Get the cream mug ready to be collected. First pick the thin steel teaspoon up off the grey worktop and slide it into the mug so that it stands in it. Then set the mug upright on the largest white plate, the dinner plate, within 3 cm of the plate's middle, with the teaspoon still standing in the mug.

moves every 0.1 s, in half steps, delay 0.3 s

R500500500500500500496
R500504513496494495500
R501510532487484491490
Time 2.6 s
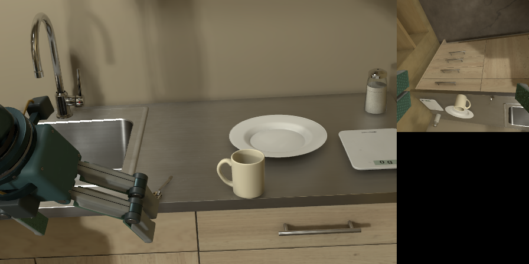C525 R455620430533582547407520530164e314495483

R501514553479474484500
R504516561476470481500
R499510540486482488500
hold
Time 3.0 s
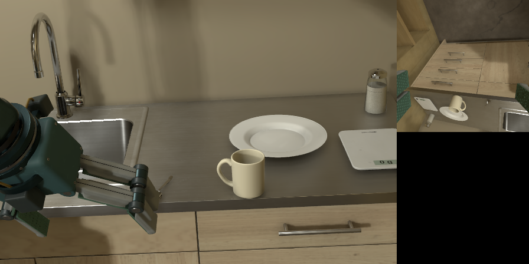C525 R455622437533584544406528516164e309495486

hold
R501500498500500500500
hold
hold
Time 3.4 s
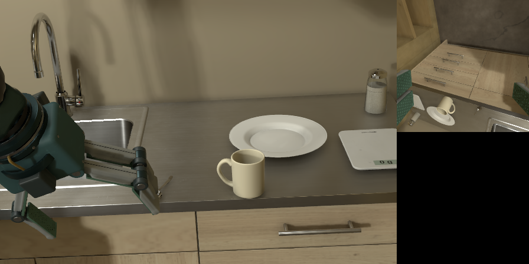C525 R455623442534585541406534507154e305496488

R500500500
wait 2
R514506516496488495496
R527514535490476490490
R539522550482468486500
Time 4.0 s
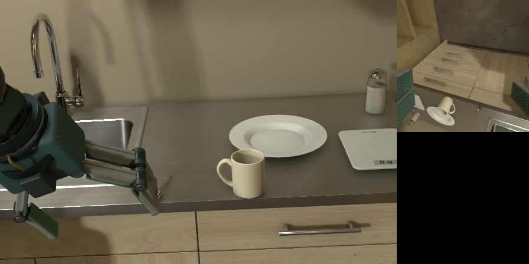C525 R455623442534585541406534507154e305496488

R542524561480462482483
R547528573477456479500
R545530581476450478493
R544530587477450479500
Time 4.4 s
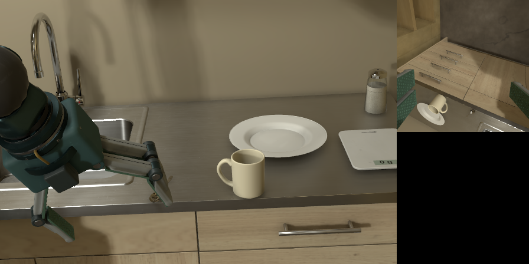C525 R462627451533586539410541484139e308495484

R539530589477450479493
R532528592477448479500
R529526595479448480493
R523528596481448481500
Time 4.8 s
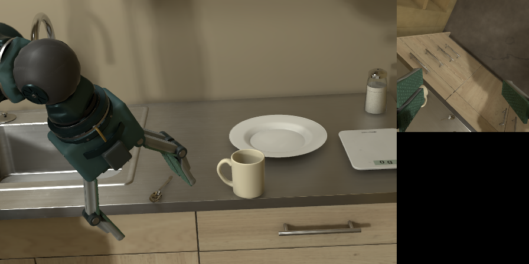C525 R473635471532589534434546440122e312495481

R516528597481448481494
R513526598481450481500
R508526600483450482493
R502526598483448482500
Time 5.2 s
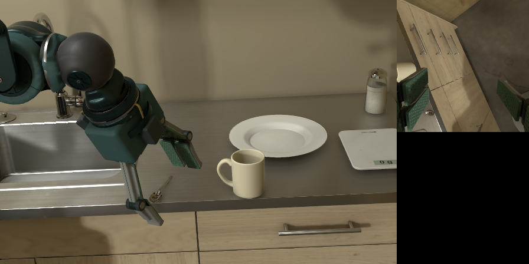C525 R478641490531590531466541415111e318495479

R497526598482448483493
R492524600483448484500
R487526600483448484494
R479526598483448484500
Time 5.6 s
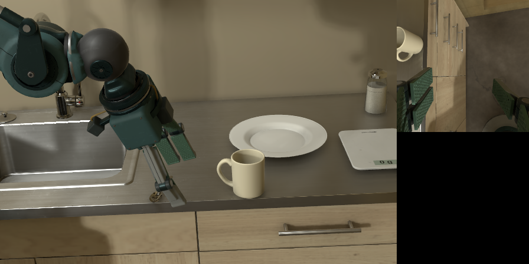C525 R479648515532591527512525404094e322495480

R478524597482448486493
R471524596484448487500
R467524596484448487494
R463524594484448487500
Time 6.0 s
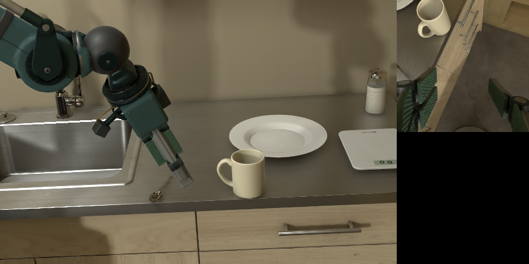C525 R476653534532591525546508412084e327495482

R462524593484450487494
R459522585484452487500
R458520575486454488496
R464516563490462493500
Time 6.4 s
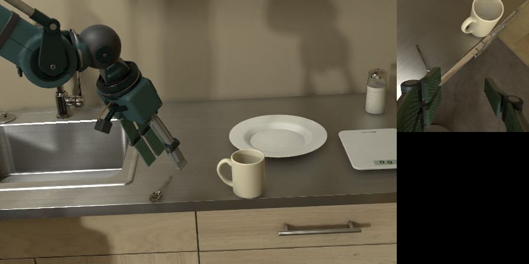C525 R468658555533591524576489436071e331496485

R472512548493472496500
R484508526496484498500
hold
R500500500
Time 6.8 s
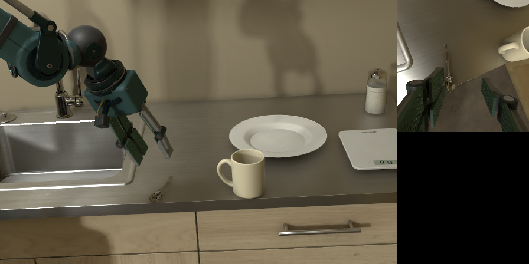C525 R460662571534591523590476464064e332496489

hold
R502500501501498503493
R506508510496498507500
R511520522492500511481
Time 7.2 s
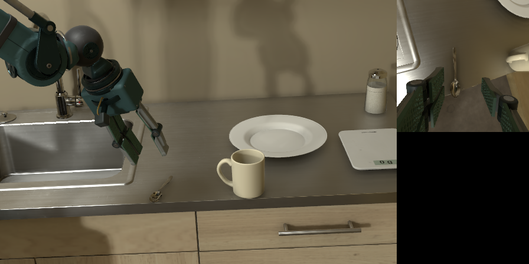C525 R459663573533591524591475468064e333496489

R516528534488502518500
R520532538485502524467
R525540543481500526500
R522546544481500526483
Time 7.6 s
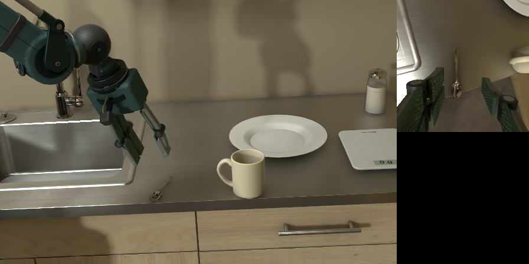C525 R460666576527594520593480470064e341498495

R517554536485500524500
R513556523487500520500
R508550511490500515500
R502538505495500509500
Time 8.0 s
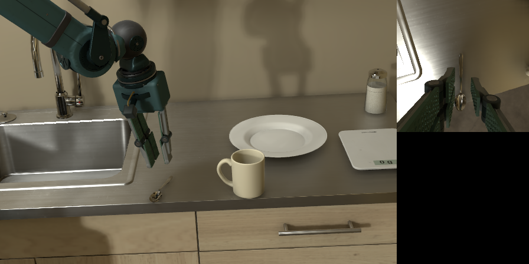C525 R465676586509599507595493471023e361505511

R500518500498500504500
R500504500499500502497
R498500499
hold
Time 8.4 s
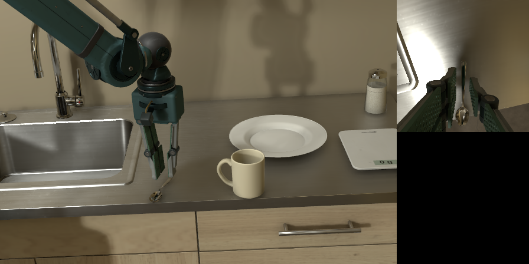C525 R466686588500600501596501471023e371510518

R500500500
hold
hold
R500508500
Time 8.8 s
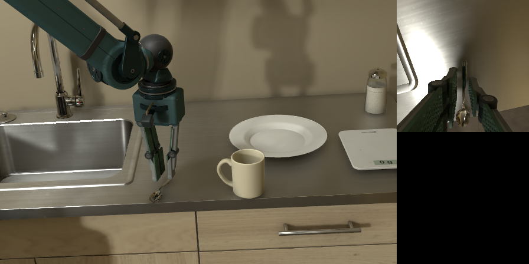C525 R466686588499600501596501471020e371510518

R502516501
R502518501
R500516500
R500516500
R502514501
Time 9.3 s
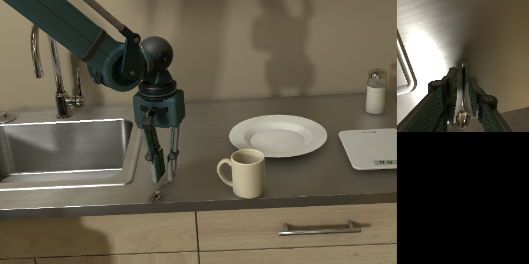C525 R466688588499600501596501471020e373511519

hold
R500502500
R500502500500500500480
hold
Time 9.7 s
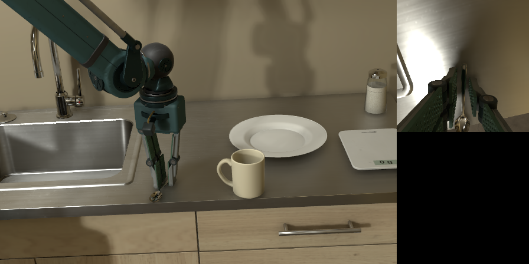C525 R466691588499600501596501471020e374512520

hold
hold
hold
hold
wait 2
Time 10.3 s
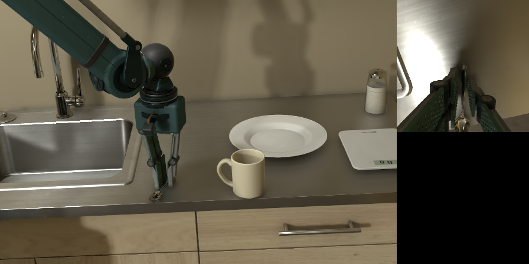C525 R466691588499600501596501471008e374512520

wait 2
R505482498502502496500
R513462498503504495500
R523448494507508488500
R536442492512514482500
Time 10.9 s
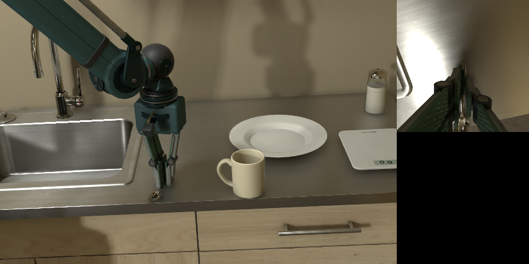C525 R467690588500600501595500470007e373512519

R544436490517518477500
R551438489519520474500
R551440489520520472500
R551442489522520471500
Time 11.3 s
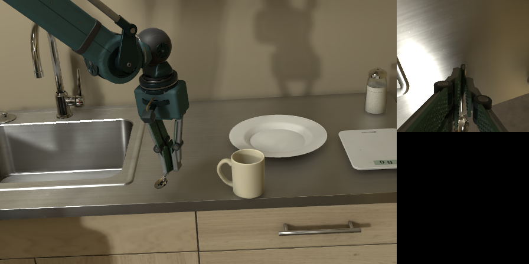C525 R474677586511599508592493461007e365506511

R553446490524520472500
R554448488524520472500
R554450488525518475500
R551454489525518475500
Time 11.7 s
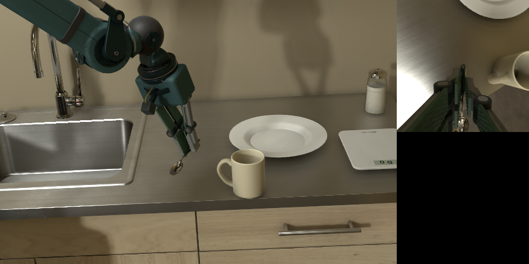C525 R486664584531593520582484445007e356502503

R552460487528518474500
R551462489529518475500
R553466490528518477500
R551470489528516477500
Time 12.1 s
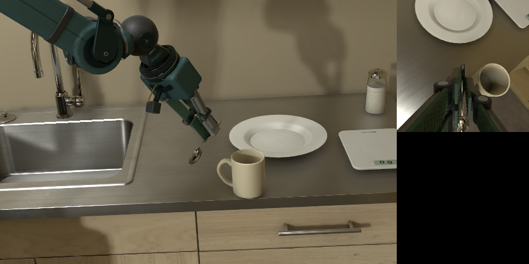C525 R499653581552579533569484430007e351500497

R552474487530514478500
R551478489529514479500
R549486490528512481500
R541490490526512482500
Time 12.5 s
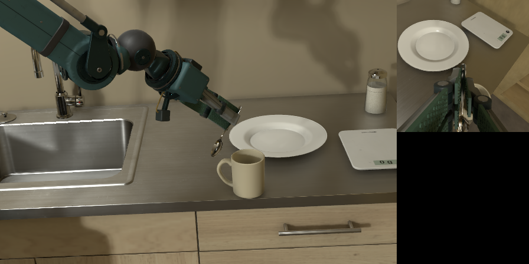C525 R510647579565564541560490421007e353500496

R534492491521508486500
R525496495515506492500
R514498496507504495500
hold
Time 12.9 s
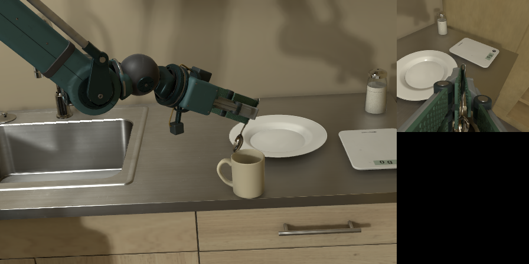C525 R519645577575547546553499415007e361502498

hold
hold
R496522498
R495548497
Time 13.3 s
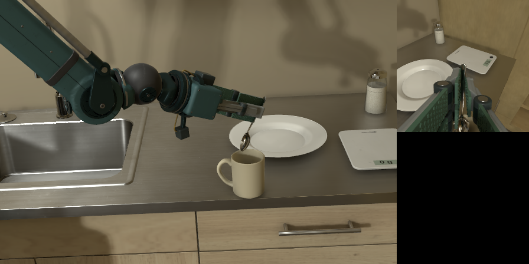C525 R521644577577544546551500414007e363503499

R495564497
R493570496
R493564496
R496556498
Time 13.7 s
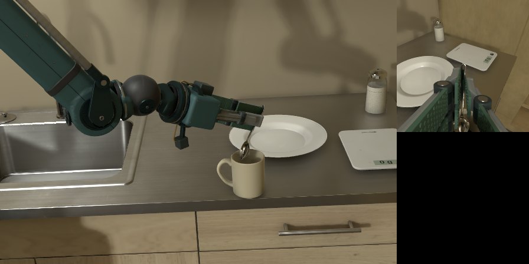C525 R520654576578542547551500414007e370506502

R496542498
R500530500498500504514
R498514499498500504507
hold
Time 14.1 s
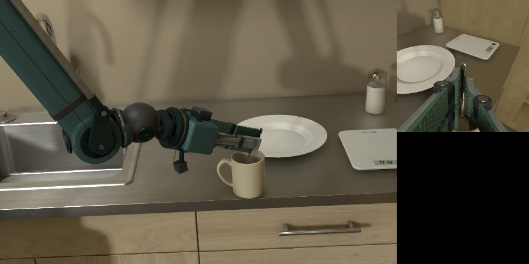C525 R519666576578542546551500414007e381512506

R500500500
hold
hold
hold
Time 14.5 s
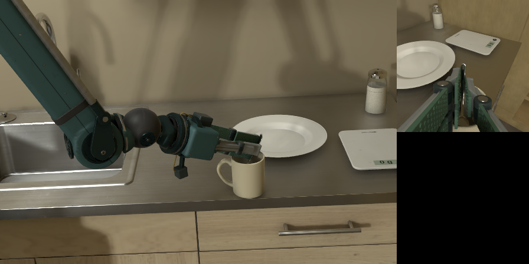C525 R519668576577544546551500414011e382512507

hold
R491484495499500502500
R484466492497500505511
R479462489495502513500
R481472492494506520533
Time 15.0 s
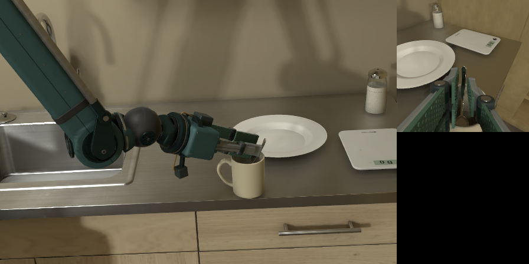C525 R519668576577544546551500414014e380511506

R482488495492510523500
R488502498490514527536
R491508500490516527500
R489508499490516527530
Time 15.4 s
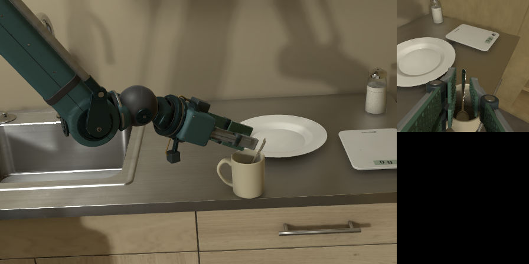C525 R514661573572556542548503413043e366505501

R489510499489516528500
R488508501488518527527
R491508500488518523500
R491506500490516519516
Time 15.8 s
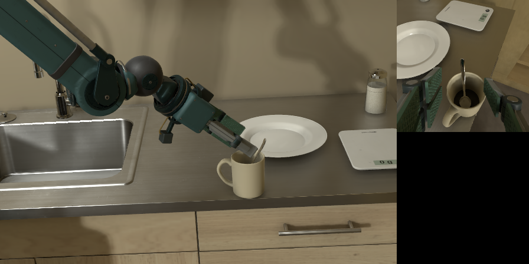C525 R512662573562573529537505407089e362503501

R493506501492512516500
R493504501493510512500
R498502499496506507500
hold
